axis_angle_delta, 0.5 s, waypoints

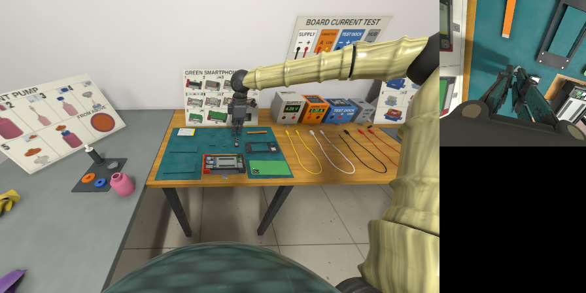R 724 -120 882, 0 0 -100, -100 3 0, 9. Head -3 43. Camera 133 -5 1320, 73 -4 -68, -5 -100 0

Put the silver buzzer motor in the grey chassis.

position: -14.3 7.0 0.3; rotation: -0.54 0.83 -0.18 0.2; gripper: 0.6
